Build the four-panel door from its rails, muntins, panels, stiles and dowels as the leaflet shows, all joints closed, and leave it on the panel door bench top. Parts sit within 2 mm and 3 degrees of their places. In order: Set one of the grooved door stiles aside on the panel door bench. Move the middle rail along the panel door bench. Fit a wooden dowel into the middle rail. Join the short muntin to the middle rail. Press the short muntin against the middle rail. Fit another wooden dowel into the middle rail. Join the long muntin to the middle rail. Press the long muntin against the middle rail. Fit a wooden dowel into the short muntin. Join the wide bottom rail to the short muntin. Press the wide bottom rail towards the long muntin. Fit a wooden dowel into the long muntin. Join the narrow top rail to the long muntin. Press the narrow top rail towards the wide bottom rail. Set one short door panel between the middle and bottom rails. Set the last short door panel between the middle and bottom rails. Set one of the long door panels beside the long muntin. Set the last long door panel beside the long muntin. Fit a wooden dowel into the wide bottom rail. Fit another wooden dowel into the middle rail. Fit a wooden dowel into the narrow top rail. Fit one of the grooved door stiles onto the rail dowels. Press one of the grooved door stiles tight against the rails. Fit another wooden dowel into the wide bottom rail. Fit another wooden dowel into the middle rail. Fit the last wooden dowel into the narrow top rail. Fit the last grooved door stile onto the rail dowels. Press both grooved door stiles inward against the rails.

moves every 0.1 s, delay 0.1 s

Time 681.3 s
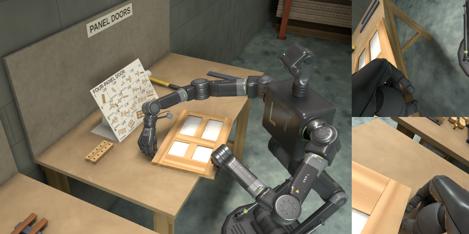C534 R477769564521598492464500407002t517533624i516556624m506544574r490540566l478540559e535721638 L553770536480598508466501406004t512466624i515438626m506457574r490460566l479461560e604743459

R502489514499496497500t498500500i499504501 L510489513501498504500t504500500
R506490525499496497500t496501500 L511490525500498504500t506500500
R510494537t496501500 L515494537
R514498546500499499500e512499540 L517496546
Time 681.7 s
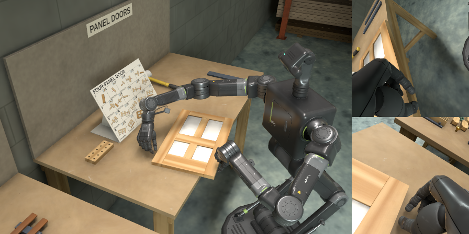C534 R478765571525597492469500405004t517533625i516560625m506544574r490540566l478540559e537720643 L557766542475596508469500405004t513467624i516440625m506457574r490460566l479461560e603743461

R517499550e514498543 L518498550t501500500
R517499549 L517498550
R517501547 L517500548
R517502543 L516501546
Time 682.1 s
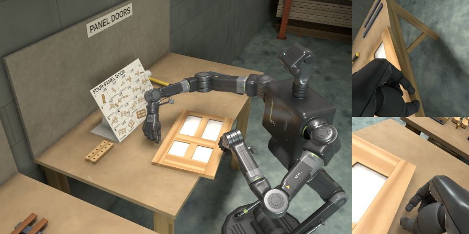C534 R483765589525597492470500405004t516533625i516560625m506544574r490540566l478540559e541720657 L563766560475596507469499405004t515467624i516440625m506457574r490460566l479461560e596745469

R516505534 L512504537
R513507524 L507506527
R510508512 L502508515
R507507503 L498509507
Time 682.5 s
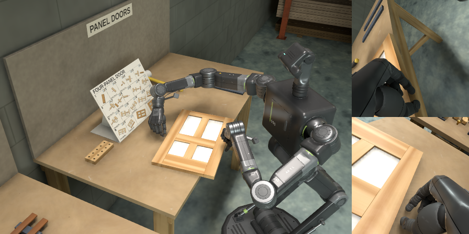C534 R488768604525597492470500405004t516533625i516560625m506544574r490540566l478540559e549721668 L567767576475596507469499405004t515467624i516440625m506457574r490460566l479461560e589747481

R508505497 L494506502
R509501496 L493501502
R508499497 L494499502
R507499498 L493499502
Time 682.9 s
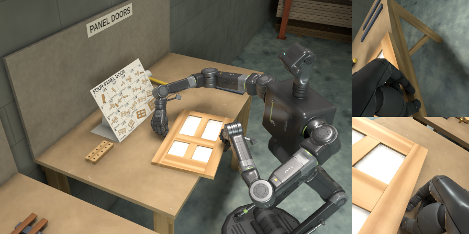C534 R491770605525597492469500405004t514534625i515561625m506544574r490540566l478540559e551721671 L566770579476597508469500405003t517467625i516441625m506457574r490460566l479461560e588748484

R522499492 L478498506t497500500i499498501
R540499485t502499500e515495519 L460498511
R543500483 L457498511t494499499i498494502
R501499499500500501500t505497500i502491498 L502499500500500500500t492499499i497492502
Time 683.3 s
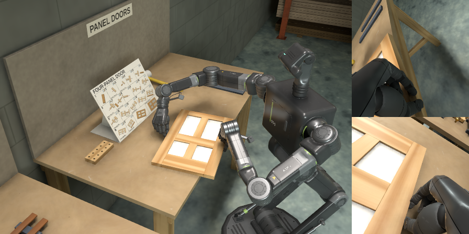C534 R492769606521597492466500406006t512535624i514568627m506544574r490540566l478540559e553721674 L565770580478597507467500406002t521468625i519444624m506457574r490460566l479461560e587747485

Ri502490498 Lt491499499i496491502
R502498500500499500500t506498500i502490498 Lt491500499i496491502
Rt504499501 Lt492500499i498499500
Rt505499501
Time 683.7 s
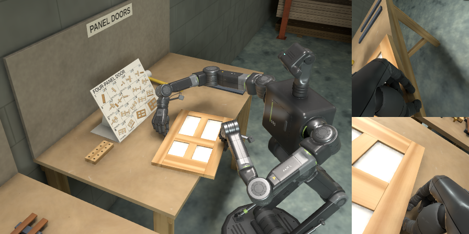C534 R491769606520598492465500406004t514533624i516560625m506544574r490540566l478540559e553721674 L566770580479598507467500406005t517467624i516438626m506457574r490460566l479461560e587748486

Rt503500500 Lt492499500i499500500
R504499497500499499500t502506498i501493498m500500498r500500498l501500499 L497499499t496500500i500501500
R504500495499496497500i501494498m500500497r500500497l501500497 L495498498502498503500t498496499i501506499m500500499r500500499l500500499
R502501494499495496500t502505499m500500497 L491498497502497505500t499491497i502511497m500500497r500500497l500500497
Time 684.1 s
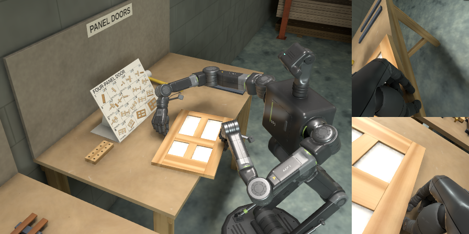C534 R491770606522597492467500406001t514536623i516559625m506544573r490540564l479540558e552721673 L566770580479597508467500405005t517467624i516438626m506457574r490460566l479461560e587748485

R499501498499497497500m500500497r500500497 L486498497502499504500t499492498i501510497l501500497
R497500504500501498500m500500497r500500497l500500498 L481498498501502503500t498495499i500508498m500500497r500500497
R496500508500503498500m500500497l500500498 L479498499501503502500t498500500i499503499m500500497r500500497l501499498
R496500509500503499500t501500500i500497499m500500497r500501497l500500498 L480497501500503502500i499499500m500500497l500500498
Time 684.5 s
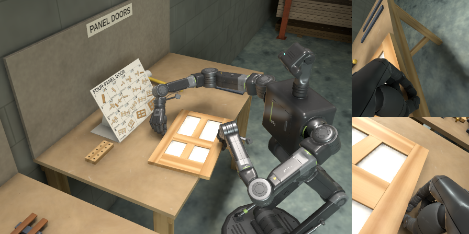C534 R489770607524597492467500406000t514538623i516558625m507544570r490540561l479540555e550721671 L562770580477597509466501406000t518461623i518446624m506456571r490460563l479461557e587748485

R496500509500503499500t501499500m500500497l500501498 L480497501500503502500t497502501i498497501m500500497r500499498l500500498
R496500509500503499500t501498501i500498500m500500499l500501499 L480497501501503502500t497503501i498496501l500500499
R496500508500503499500r499501501l500500501 L480497501501503502500m500500501r500499500
R496500508500503499500i500498500m500500501 L479497501501503502500i498496501r500500502l500500501
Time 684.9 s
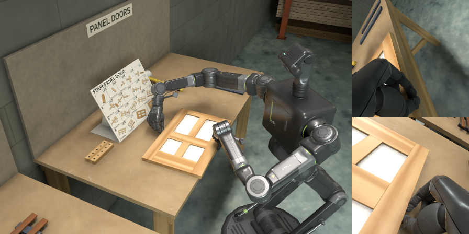C534 R484770612523597490460500408000t514537623i516559625m507544567r490541559l479541554e550721671 L555770580478597510460501408000t518462623i518446624m506456568r490459560l479460555e585746487

R495501508500502499500i500499499m500500502r500500502 L479497502501503503500t497504501i498495501m500500503l500500502
R497501506500502499500l501500501 L481497501501503502500r500500502l500500502
R501501502t501498501i500499500m500499502r500499502l501500502 L487497501m500500502r500500502l500500502
Rm500499502 L492497501501500502500m500500502
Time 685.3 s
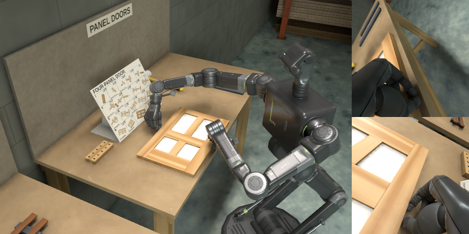C534 R481770616522597489456500410001t514537624i516560625m507544569r490541561l479540555e550721670 L550770580478597511456501410000t518462623i517444624m506456571r490459563l478460556e583745490

Rt501499500
Rr500500501 Lr500500501l501501501
R505501496m500500501 Lt497504501
R503500497t501498500i500500499r500500501l500499501 L497496500t497505501i498495501m500500501
R500499499t501495501i500503500m499500502r500500502 L500495498t497508501i498492501r500500501l500500501
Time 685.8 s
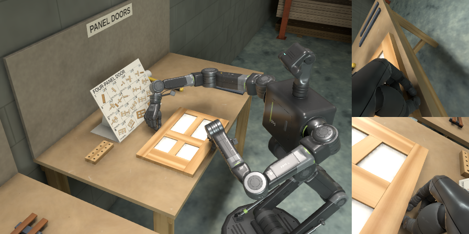C534 R481769616522597489456500410001t514536624i515560626m507543571r490541563l479540557e550721670 L550770580478597511455500410000t518462623i517444624m506456572r490460564l479461558e583744490

R497493500t501492501i500506500m499500502r500500502l500500502 L503490497t497511501i498489501m500500502r500500502
R495484502t501492500i500507500m500500502r500500502l500500502 L507483496t498509501i498490501l500500501
R496475502500500500500t500495500i499506500m500500502 L508476494500499501500t498507501i498492501
R501469501t500499500i499501500 L508471491500498500500t499502500i499499500
